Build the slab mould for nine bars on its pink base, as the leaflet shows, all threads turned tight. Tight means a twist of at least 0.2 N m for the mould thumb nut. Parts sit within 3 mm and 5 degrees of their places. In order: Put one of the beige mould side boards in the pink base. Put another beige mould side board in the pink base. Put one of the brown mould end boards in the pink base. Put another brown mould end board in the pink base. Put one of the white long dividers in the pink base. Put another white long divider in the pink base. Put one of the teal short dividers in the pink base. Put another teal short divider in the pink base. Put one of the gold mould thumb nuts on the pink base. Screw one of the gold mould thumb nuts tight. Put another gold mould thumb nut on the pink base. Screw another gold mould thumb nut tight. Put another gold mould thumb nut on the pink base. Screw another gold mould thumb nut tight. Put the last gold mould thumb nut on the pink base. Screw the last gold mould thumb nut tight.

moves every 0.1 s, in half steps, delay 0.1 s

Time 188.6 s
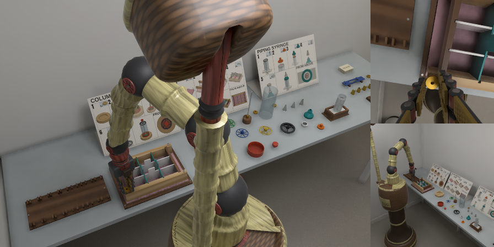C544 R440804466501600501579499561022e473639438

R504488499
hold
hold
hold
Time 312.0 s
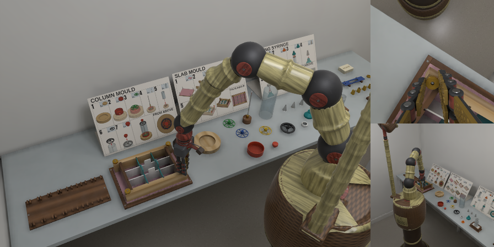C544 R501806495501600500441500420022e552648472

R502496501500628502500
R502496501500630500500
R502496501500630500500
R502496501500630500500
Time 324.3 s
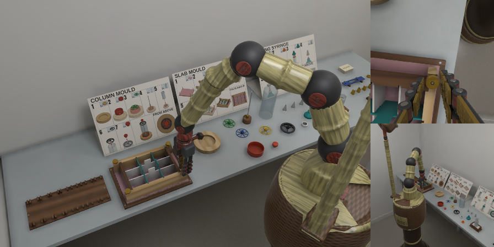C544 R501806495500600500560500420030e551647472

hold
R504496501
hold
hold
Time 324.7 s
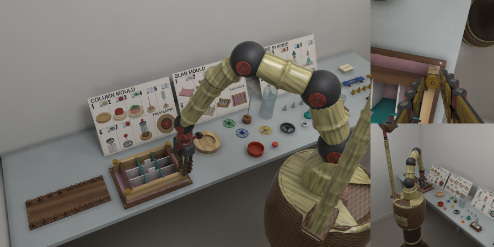C544 R501807495500600500562500422030e551647472

R504496501
hold
R504496501
hold
hold
R504496499500500500482
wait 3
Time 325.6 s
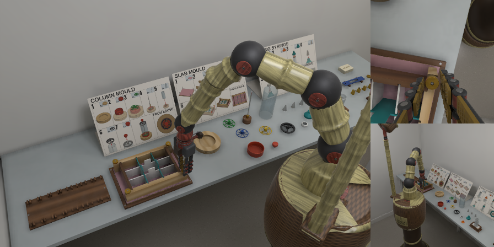C544 R501806495500600500562500422029e551647472

hold
hold
hold
hold
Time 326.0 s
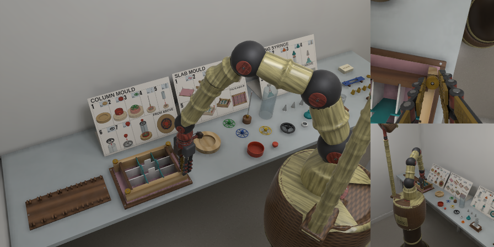C544 R501806495500600500562500422023e551647472

R504498499500528500500
R504498499500574500500
R504498499498612500500
R504498499498626500500
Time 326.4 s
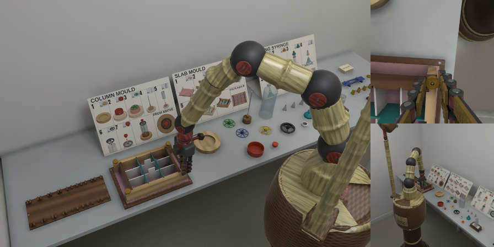C544 R501806495500600500544500410023e551647472

R504498501498628500500
R504498501498628500500
R502498501498630500500
R502498501498630500500
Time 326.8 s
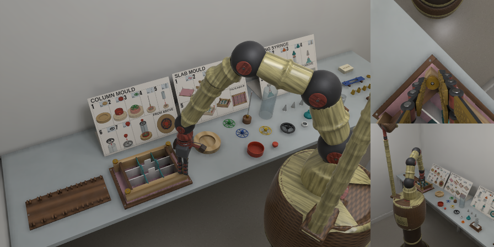C544 R501806495500600500459500409023e551647472

R504498501498630500500
R504498501498628500500
R504498501500630500500
R504498501500630500500
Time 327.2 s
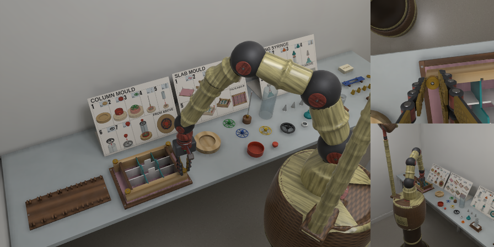C544 R501806495500600499403500475023e551647472

R506498501500630500500
R506498501500630500500
R504496501500632498500
R507496503500632498500
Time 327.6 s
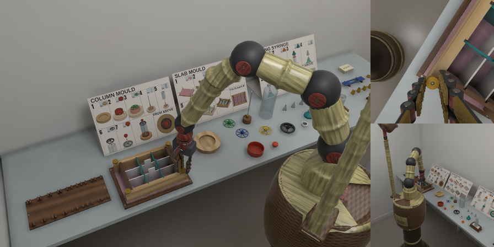C544 R501806495500600500419500558023e551647472

R504496501500632500500
R506498501500632500500
R504496501500604500500
R504496501500558498500
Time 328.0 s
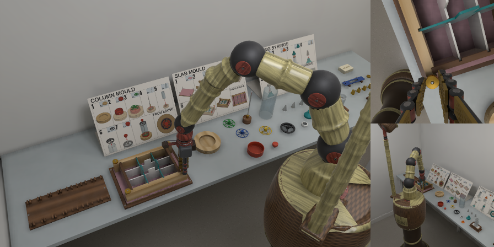C544 R501806495500600500505500600023e551647472

hold
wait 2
R504496501500500500512
hold
hold
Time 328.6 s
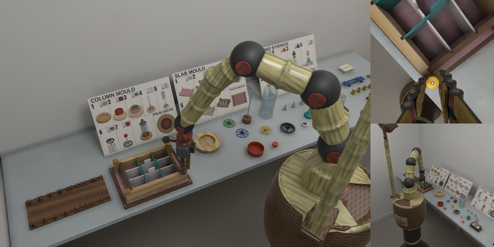C544 R501807495500600500520500598022e551647472

hold
hold
hold
R502498500
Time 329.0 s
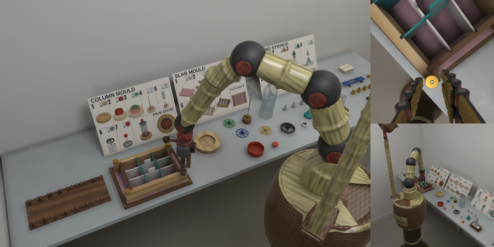C544 R501806495500600500520500598035e551647472

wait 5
R502496500
hold
hold
hold
R502476500
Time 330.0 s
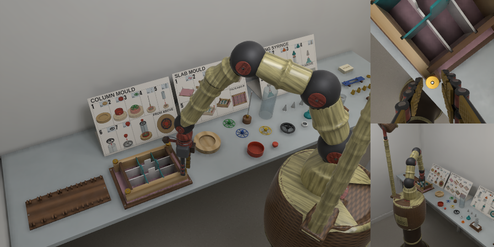C544 R501807495500600500520500598035e551647472

R502452500
R502422500
R506404499
R502392501
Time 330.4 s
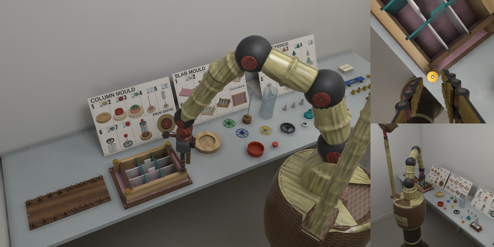C544 R501796495500600500520500598035e555642470

R502392501
R502410501
R502432501
R502462501
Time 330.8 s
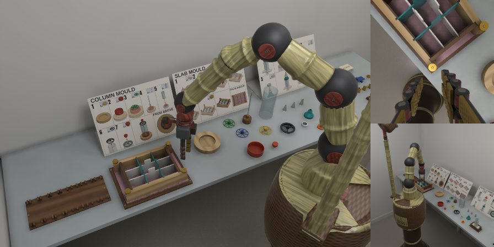C544 R501777495500600500520500598035e564629466

hold
R504496499
hold
hold
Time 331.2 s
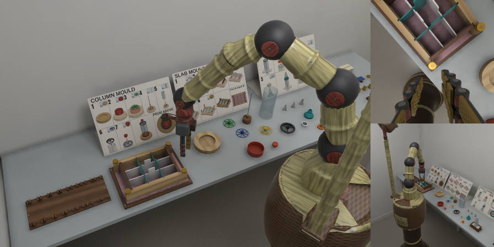C544 R501774495500600500520500598035e566627465

hold
hold
hold
hold
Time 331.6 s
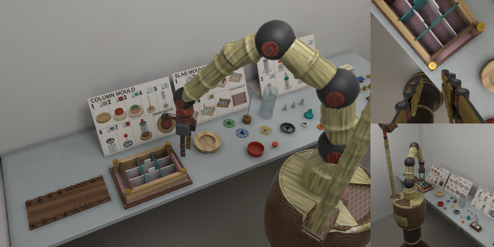C544 R501774495500600500520500598035e566627465

hold
hold
hold
hold
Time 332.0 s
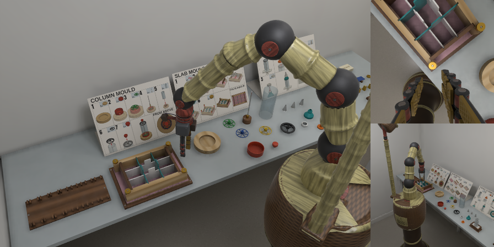C544 R501774495500600500520500598035e566627465

done
